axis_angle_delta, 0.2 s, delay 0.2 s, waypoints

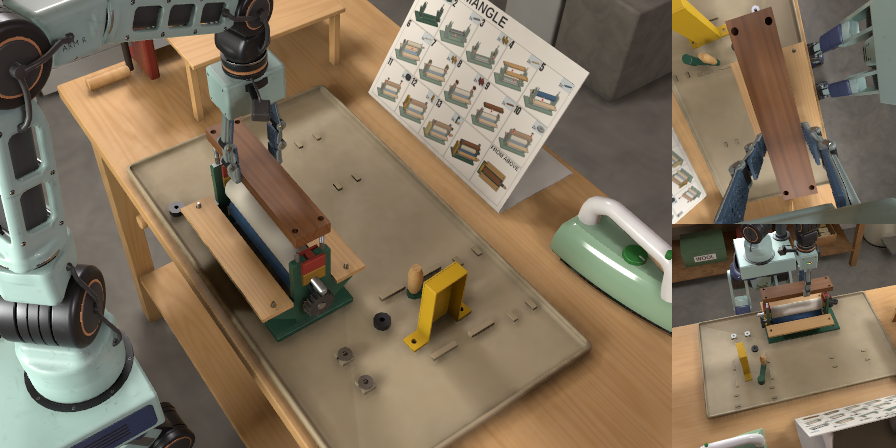R 391 115 248, 0 1 -100, -100 1 0, 59. Base. Camera -9 -695 1112, 37 55 -75, 83 -56 0

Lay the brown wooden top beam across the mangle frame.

position: 0.0 0.1 -0.2; rotation: 0.06 -0.09 0.99 0.7; gripper: 5.0
base: 0.0 0.0 0.0
